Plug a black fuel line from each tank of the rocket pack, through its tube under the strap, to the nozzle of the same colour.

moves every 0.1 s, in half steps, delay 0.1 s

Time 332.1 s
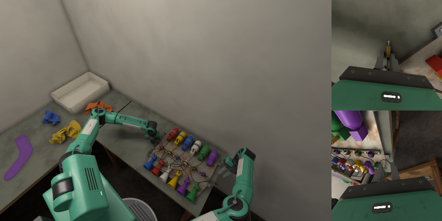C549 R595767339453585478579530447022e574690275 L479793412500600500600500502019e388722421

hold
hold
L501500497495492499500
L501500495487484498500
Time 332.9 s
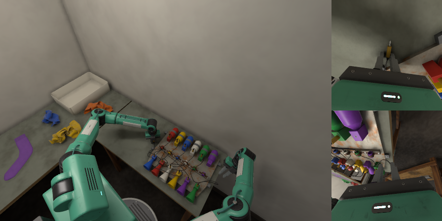C549 R595767339453585478579530447022e574690275 L480794412501599490599500516019e387723420

L499500498500500500500
L499500498500500500482
L499500498500500500500
hold
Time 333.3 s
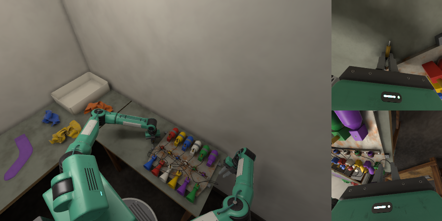C549 R595767339453585478579530447022e574690275 L480794411502599488598500517010e387724420

hold
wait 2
L498476501518500503500
L497450507538500505500
L498428508560502510500
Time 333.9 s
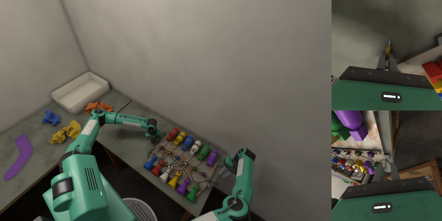C549 R595767339453585478579530447022e574690275 L480792412501600493598501517010e388723420

L500418507573502512500
L504402500565506507500e554450507
L508392490543510502500e539444507
L512386477521514499500
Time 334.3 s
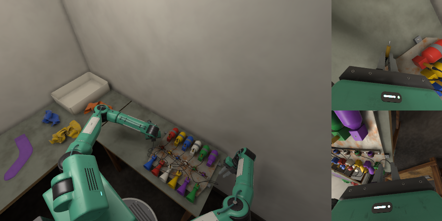C549 R595767339453585478579531447022e574690275 L480776413495593537599499515010e395714422

L518388464505516497500
L525390457497516495500
L531392451494516494500e532446499
L537394445494516494500e539424495
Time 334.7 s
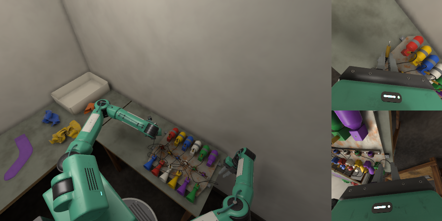C549 R595767339453585478579530447022e574690275 L484752407502589545600496504010e400703423

L539396441497516495500e544420492
L544400438497516495500e547412485
L551412437496516493500e553426480
L566434432496516493500e569452475
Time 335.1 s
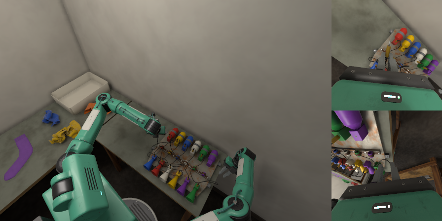C549 R595767339453585478579531447022e574690275 L493730395511590542599492492010e409686421

L583458424494516494500
L592488421485518495500
R497498502500500500505 L598506422476520496500
R481500523 L598518422471520499500
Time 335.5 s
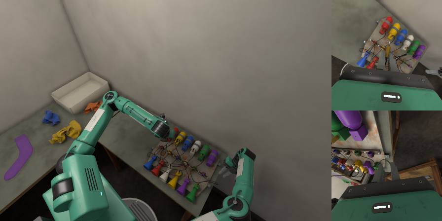C549 R595767339453585478579531447022e574690275 L510721380519592535597487481010e426679415

R464502545498502501500 L596522423471520499500
R451512558 L592528424471520499500e577538461
R443524556 L589534423471522499500e575540457
R440540543 L588538421472522500500
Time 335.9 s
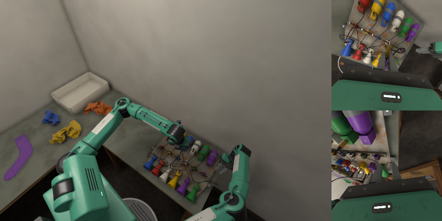C549 R590769347452585478579531446027e572693281 L531726363522597512594482470010e443686408

R443550525 L586542422474522499500
R453550507 L580552424474522499500
R468536498 L573564428473522502500
R484520496 L559582439474522504500
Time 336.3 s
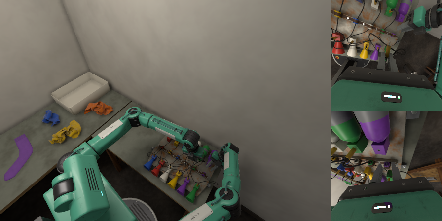C549 R578779354452585478579531447027e570697285 L550735347521597489588476459010e458696397

L542600454476520503500e532576457
L523612472485516498500e514574473
R496496500 L510618482492512495500e504574479
L503620486e502568480
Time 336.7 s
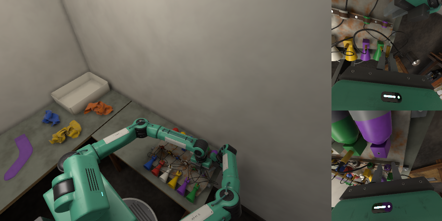C549 R577782353452585478579531446027e570698285 L560754336516594471582471451010e466710388

L502614487
L502588492
L501562495
L498532497
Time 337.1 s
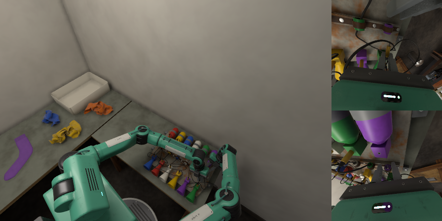C549 R577782353452585478579531447027e570698285 L561777333516594469580469449010e466723384

hold
hold
hold
hold
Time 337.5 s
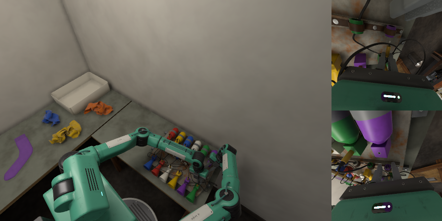C549 R577782353452585478579531447027e570698285 L561782333517594470580469449010e466725383

hold
hold
L497496502
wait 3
R493504497 L499506503503500498500
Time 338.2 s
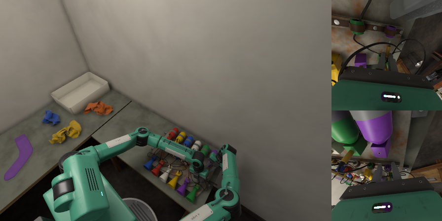C549 R577782353452585478579531447027e570698285 L561782333517594470580469449010e466725383

R488510496 L502514508509498495500
R487514494 L506516513512498493500
R487514494 L508514516511498491500
R487512494 L509508518511500491500
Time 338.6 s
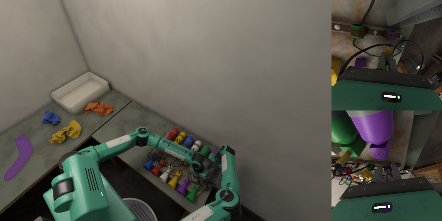C549 R575784352452585478579531447027e571698284 L563785335520595476580470448010e465725383

R487510494501500502500 L510504520511500491500
R492506495 L511500519
L513500522
R497498499 L515498528503498498500
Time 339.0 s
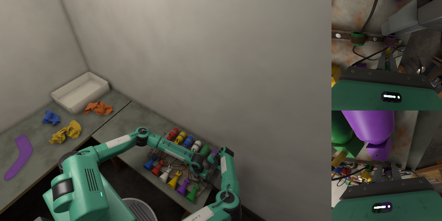C549 R573786351451585479579532447027e571699283 L565786338524595480578469446010e465725384

L517496532
L508494514
hold
hold
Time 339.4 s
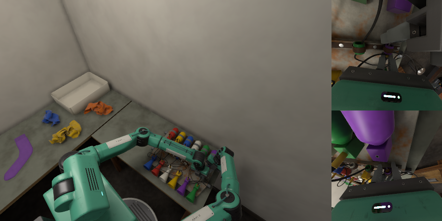C549 R573786351451585478578532447027e571699283 L567786342524595481579469446010e466725383

hold
R498498501500500500473
hold
R497498499
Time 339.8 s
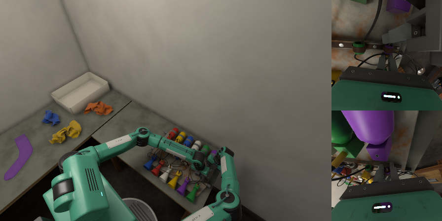C549 R573786351451585479578532447008e571699283 L567786342524595482579469446010e466725383

hold
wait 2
L499498503500500500516
hold
hold
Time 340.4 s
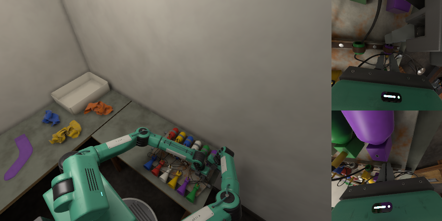C549 R573786351451585479578532447002e571699283 L567786342524595481578470446025e466725383

hold
L492482502509496492500
L483456506526490482500e488460531
R500498504502502496500 L476436507542482470500e488434538
